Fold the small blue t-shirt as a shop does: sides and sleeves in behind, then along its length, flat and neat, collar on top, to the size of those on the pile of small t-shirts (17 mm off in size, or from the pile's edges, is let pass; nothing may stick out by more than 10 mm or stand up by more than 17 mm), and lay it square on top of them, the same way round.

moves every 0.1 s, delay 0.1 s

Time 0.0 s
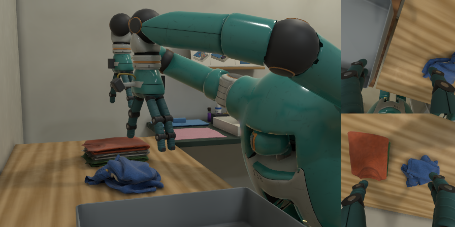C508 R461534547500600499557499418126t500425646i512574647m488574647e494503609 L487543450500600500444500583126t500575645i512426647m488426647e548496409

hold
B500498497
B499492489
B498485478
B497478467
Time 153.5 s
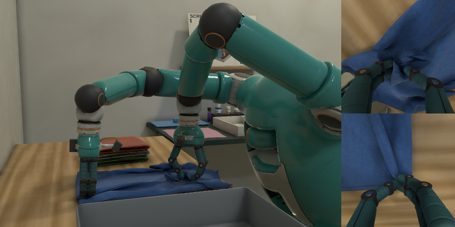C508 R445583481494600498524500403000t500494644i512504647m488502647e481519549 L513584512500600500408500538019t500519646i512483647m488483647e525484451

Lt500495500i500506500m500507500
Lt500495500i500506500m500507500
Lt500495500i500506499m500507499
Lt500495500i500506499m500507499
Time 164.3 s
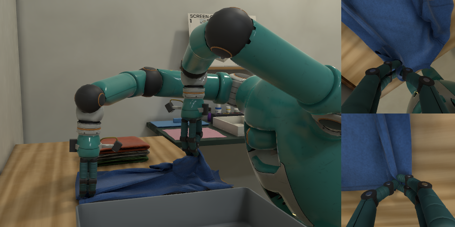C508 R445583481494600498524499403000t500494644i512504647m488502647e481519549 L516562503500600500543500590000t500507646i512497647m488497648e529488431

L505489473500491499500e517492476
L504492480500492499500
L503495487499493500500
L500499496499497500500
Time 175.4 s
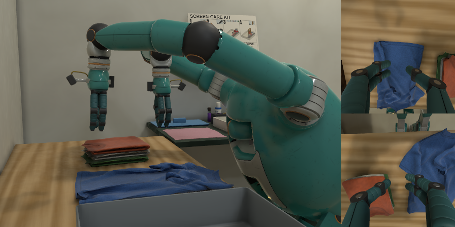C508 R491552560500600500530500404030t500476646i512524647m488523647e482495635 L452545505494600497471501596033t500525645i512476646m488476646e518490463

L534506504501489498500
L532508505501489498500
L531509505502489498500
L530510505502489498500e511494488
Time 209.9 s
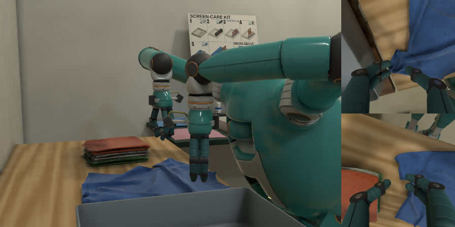C508 R489560558500600500556500417030t500476645i512523647m488523647e479500632 L513562460500600500508500600031t500524645i512477646m488476646e574499417

R476480481500505500500 L467476508500494500500
R475483480500506500500 L465480508500494500500
R476488480500506500500 L465485506500494500500
R477492482500505501500 L467490505500494500500
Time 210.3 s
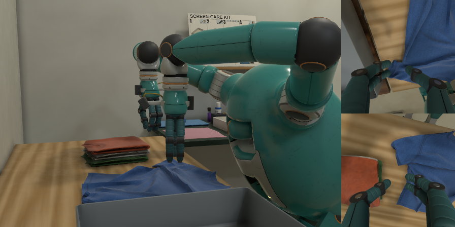C508 R479553550501600500549500413030t500476645i512523647m488523647e477498624 L499553463500600500499500600031t500524645i512477646m488476646e561494422

R478496484500506501500 L467495504500494501500
R478499486500506500500 L468499503500494502500e478494513
R479501487499506500500 L467500502499495503500e479496513
R479501486499507500500 L466500502499495503500e478499513
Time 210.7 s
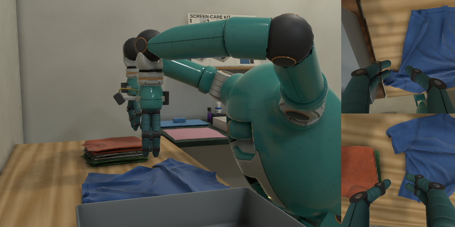C508 R469552544501600500541500409030t500476645i512523647m488523647e475499618 L484552465498600500490500600031t500524645i512477646m488476646e550492428

R478500486500507501500 L465500501499495503500e477501513
R477500486500506501500 L464500500499495503500e476501515
R477500487500506500500 L463500500500495503500e476502516
R477501487500507500500 L462501500500495503500e475503518
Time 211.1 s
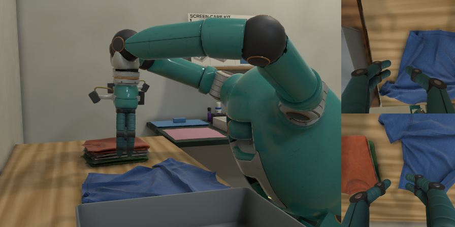C508 R459552538501600500532500405030t500476645i512523647m488523647e474500611 L469552465495600499483500598031t500524645i512477646m488476646e539493435

R477500487500507501500 L460500499499495503500
R478500488500506501500 L463500499499495503500
R486500493 L477500500
R496500497499501500500 L492500500
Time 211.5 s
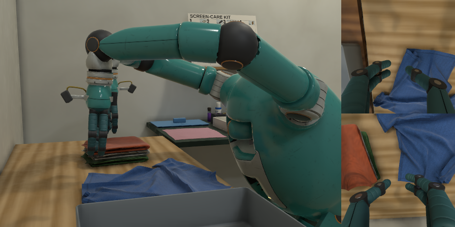C508 R451552533500600501524501403030t500476645i512523647m488523647e473501604 L454552465492600498477500597031t500524645i512477646m488476646e530495442

hold
hold
hold
hold
R495510498500502500500e500500497 L500509509500505499500t500499500i500501500m500501500
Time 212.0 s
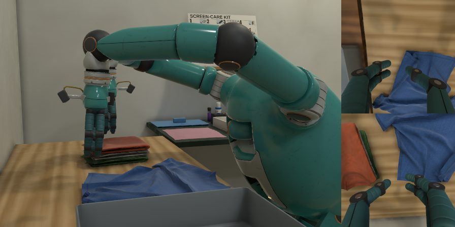C508 R451552533500600500524500403030t500476645i512523647m488523647e473501604 L454552465492600498477500597031t500524645i512477646m488476646e530495442

R491520496500503500500e498506494 L501518518500510498500t500495499i500504499m500503499
R489524495500504500500 L501522521500512498500t500499500i500501500m500501500
R489523495500504500500 L500520520500512498500
R491522496500504500500 L501520519500512498500t500502501
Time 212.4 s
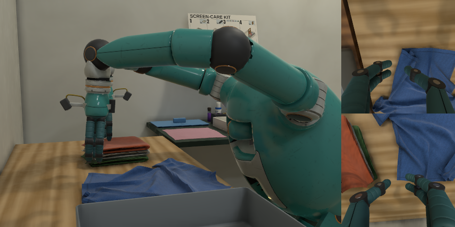C508 R447560531500600500519500402030t500476645i512523647m488523647e472505601 L454559472494600499490501600027t500522645i512479646m488478646e526498444

R491521496500504500500 L501520517500512498500
R493520496500504500500 L501518515500512498500i500499500
R493519496500504500500 L501518513500512498500
R494518497500504500500 L501516512500512498500
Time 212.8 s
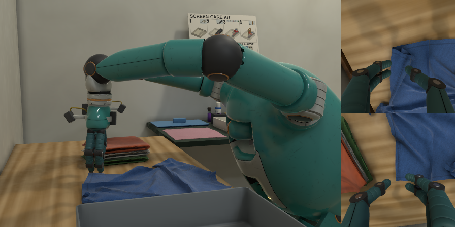C508 R444569530500600500513500401030t500476645i512523647m488523647e471510599 L455567479497600499508501600029t500524646i512478646m488477646e523502446

R496517498500504501500 L500516510500512498500
R497515499500504501500 L500514507501512499500
R498514499500503500500 L500514504501511499500
R499513499500502500500e500504500 L500513501500507499500
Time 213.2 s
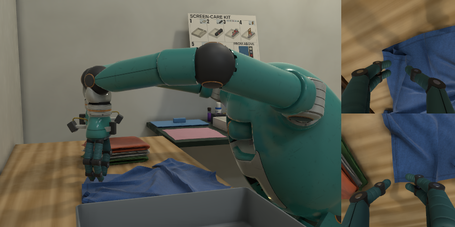C508 R442576529500600500507500400030t500476645i512523647m488523647e470513598 L455574483499600500526500597029t500524646i512478646m488477646e521506448

R500513500e500502501 L500512500
R500512500 L500512500
R501512500 L501513500e499504500
R500510500 L499509500e499501501
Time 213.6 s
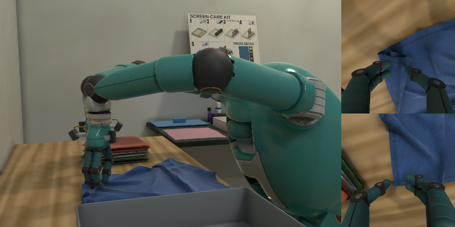C508 R442581529500600500506500400030t500476645i512523647m488523647e470515597 L455579483500600500530500595029t500524646i512478646m488477646e520508448

R500510500 L500509500e499503500
R500509500 L500509500e499504500
R500507500 L500508500
R500504500 L500505500
